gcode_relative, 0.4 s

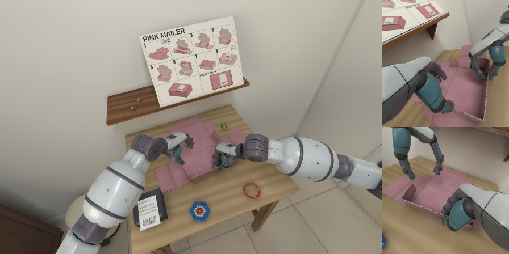R 683 -74 830, -8 31 -95, 100 6 -6, 0, tips 22 46 152, 30 64 153, 6 68 153. L 773 54 893, -1 -20 -98, -72 68 -13, 71, tips 22 -12 153, 30 -103 155, 6 -103 154. Base. Camera 293 122 1551, 68 -16 -71, -33 -94 -11

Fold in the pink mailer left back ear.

T1 G91 G1 X1.8 Y0.0 Z10.0
T2 G91 G1 X39.9 Y30.2 Z17.5 A-3.3 B-12.2 C-14.8 S71.0
